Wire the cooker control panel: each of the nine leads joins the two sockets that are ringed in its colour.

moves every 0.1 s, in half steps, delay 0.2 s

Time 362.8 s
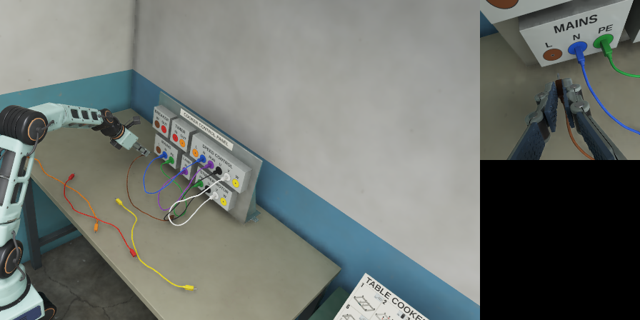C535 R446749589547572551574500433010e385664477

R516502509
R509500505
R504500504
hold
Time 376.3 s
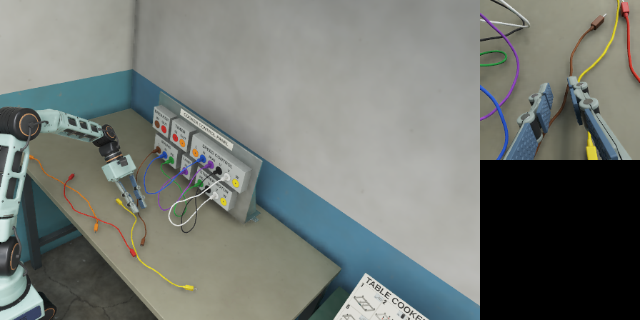C535 R454764525557571458441500420026e375672489

R514454453500518500500
R518470446500530500507
R520482444500536500500
R520484441500538500500
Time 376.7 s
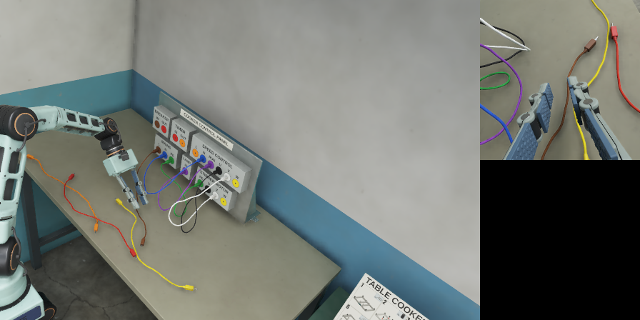C535 R456754518554571455436500423026e376667483

R520486444499536499500
R518488449500532500500
R516490454500528500500
R513490463499522501500
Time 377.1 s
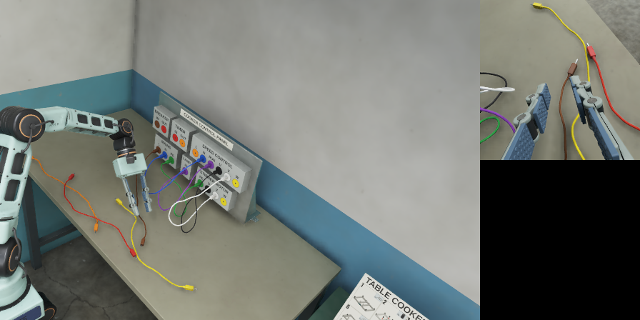C535 R460750506540571442417501444033e381668484

R508494474499516501500
R505496483499510499500
R504498487
R503498491500502500500
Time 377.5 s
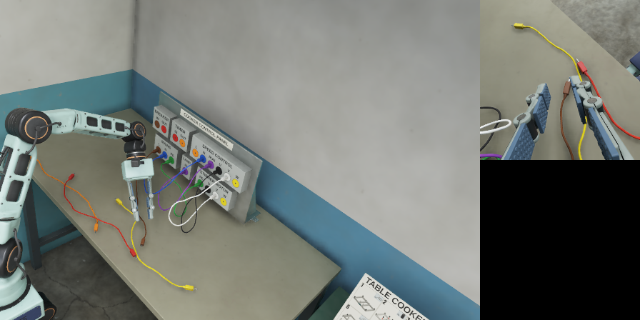C535 R463748498529571436409500459033e385669484

R503498494
hold
R501500499
hold
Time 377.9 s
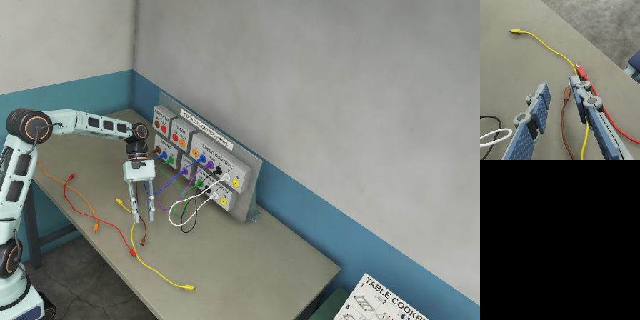C535 R464748495527571435408500461033e385669484

hold
hold
R500510497
R501524493
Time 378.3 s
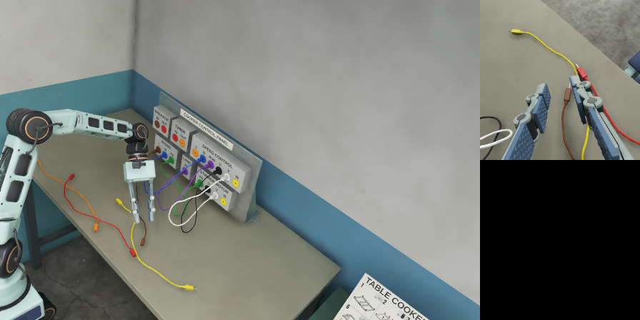C535 R464748495527571435408500461033e385669484

R504544487500502500500
R507556484
R505556486
R504548490
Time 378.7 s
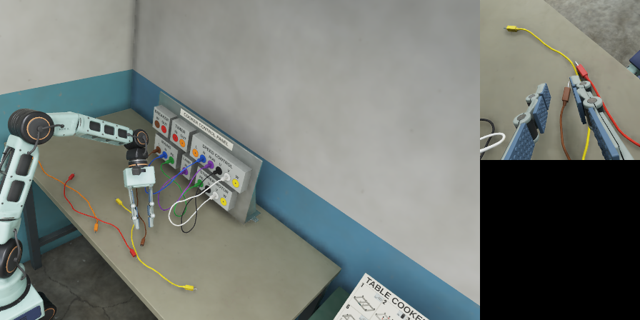C535 R465755493527571435408500462033e386670485

R503538494
R501526499
R500516500
R500508500
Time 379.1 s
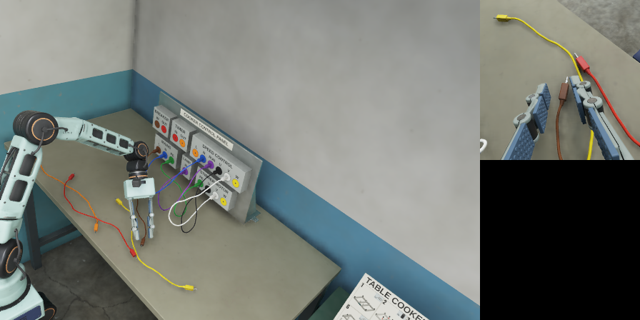C535 R466764491527571435407500462033e387673489

R500504500
R499504501
hold
hold
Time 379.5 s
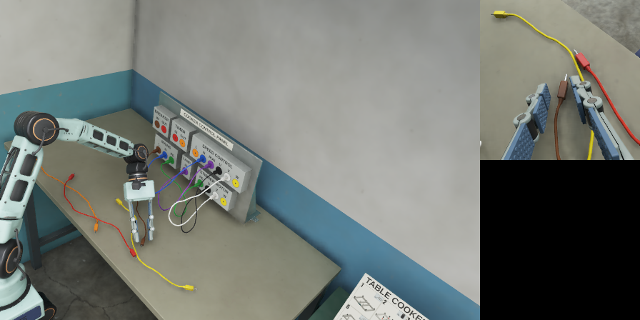C535 R466766491527571435407500462033e387673489

hold
R500500500500500500467
hold
hold
hold
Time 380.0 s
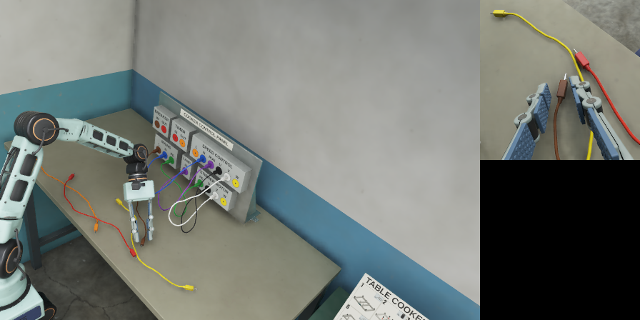C535 R465767491527571435408500462027e387674490

hold
hold
hold
hold
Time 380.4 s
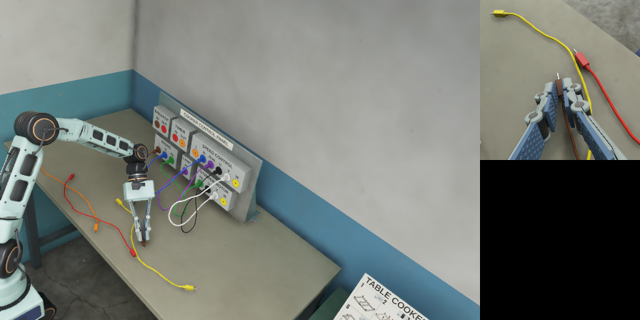C535 R465766491527571435408500462010e387674490

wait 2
R501488499
R501472501
R496448513500496500500
R491430524500490500500
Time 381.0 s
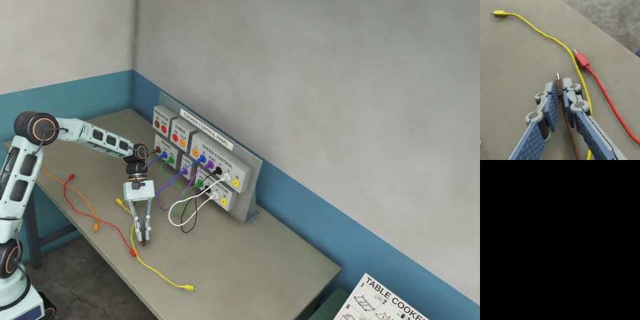C535 R466766491527571435408500462010e387673489

R487434537499478499500
R483450547497468500500
R480462556497462500500
R480470556500464500500
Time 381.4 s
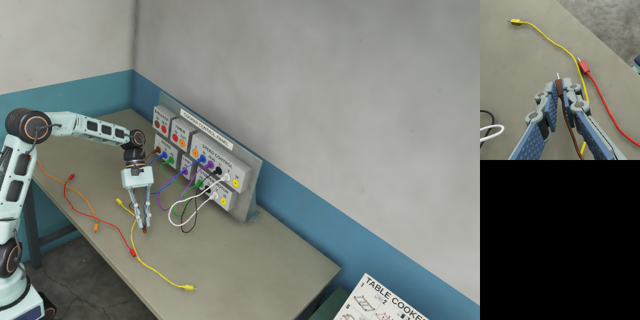C535 R464753496533571438411501454010e384668484

R479476560500464500500
R479480560500464500500
R480480561500462500500
R480480559500462500500
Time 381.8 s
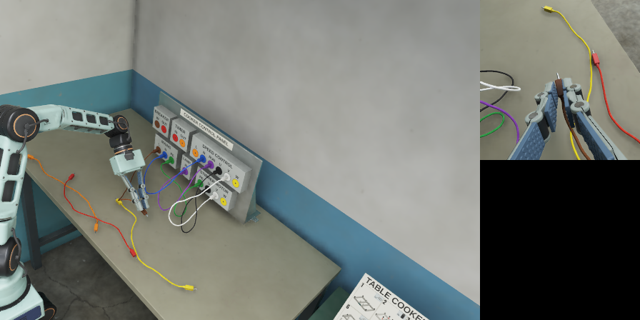C535 R459746509549571448427500431010e378665478

R480480559500462500500
R479482560500464500500
R480480561500464500500
R482480560500464500500
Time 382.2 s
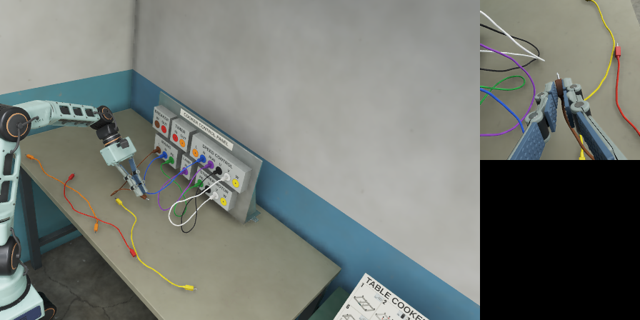C535 R455741522561570464450500413010e375662473

R479480560500462500500
R480482559500462500500
R482482560501464501500
R482480560501464501500
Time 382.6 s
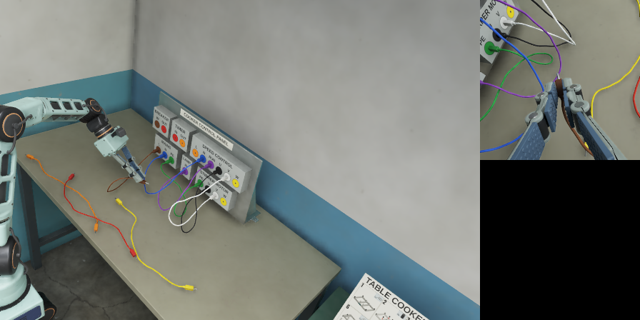C535 R450737535569570482476499403010e373660469

R480480561501462499500
R482480560501462499500
R482480560500462500500
R482480560500462500500
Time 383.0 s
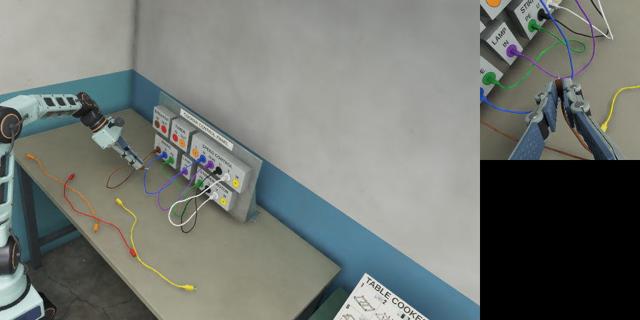C535 R446733548571570502503500400010e373659466

R480480559501464501500
R482480560501464501500
R485480560499462501500
R487482560499462501500
